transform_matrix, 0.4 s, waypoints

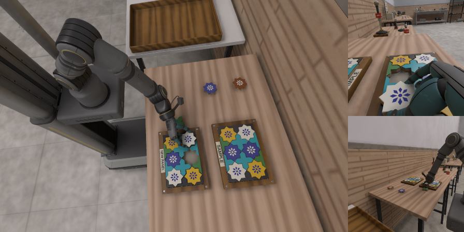R 460 -247 891, 69 -29 -66, -39 -92 0, 32, tips 13 10 105, 13 70 105, 6 38 52. Base. Camera 445 -450 1586, -4 41 -91, 99 -9 -8
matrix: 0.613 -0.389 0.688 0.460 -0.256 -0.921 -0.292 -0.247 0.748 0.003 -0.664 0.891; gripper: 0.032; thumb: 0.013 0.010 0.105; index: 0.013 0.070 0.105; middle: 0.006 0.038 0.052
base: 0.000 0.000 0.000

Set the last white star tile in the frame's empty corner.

matrix: 0.615 -0.381 0.691 0.460 -0.251 -0.925 -0.287 -0.248 0.748 0.003 -0.664 0.889; gripper: 0.034; thumb: 0.013 0.009 0.105; index: 0.013 0.071 0.105; middle: 0.006 0.038 0.053
